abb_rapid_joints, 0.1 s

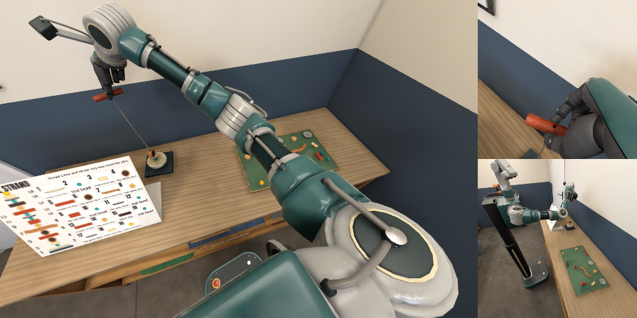R joints 77 5 -45 67 48 -77 42, 700 113 404, -1 38 -92, 98 18 6, 4, tips 15 33 124, 16 61 126, 6 44 68, -10 42 60, -22 41 54. Torso joints 726. Base. Head -28 55. Camera 119 -35 687, 51 -27 -82, -46 -89 0
MoveAbsJ [77.0,5.2,-45.2,66.9,48.1,-76.9,41.5], vmax, fine, tool0;
g_MoveTo 4.2;
Set_thumb [15.4,33.3,124.4];
Set_index [15.8,61.0,125.8];
Set_middle [6.3,44.1,67.7];
Set_ring [-9.8,41.6,60.3];
Set_little [-21.7,40.5,54.1];
Set_torso [726.2];
Set_base [0.0,0.0,0.0];
Set_head [-27.6,54.7];

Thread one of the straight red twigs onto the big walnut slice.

MoveAbsJ [76.3,5.4,-45.3,67.4,47.9,-76.6,41.6], vmax, fine, tool0;
g_MoveTo 0.0;
Set_thumb [15.6,38.2,123.2];
Set_index [15.6,56.5,124.4];
Set_middle [6.3,44.1,67.9];
Set_ring [-9.9,41.7,60.5];
Set_little [-21.5,40.6,54.1];
Set_base [-0.1,-0.1,0.0];
Set_head [-27.5,54.7];
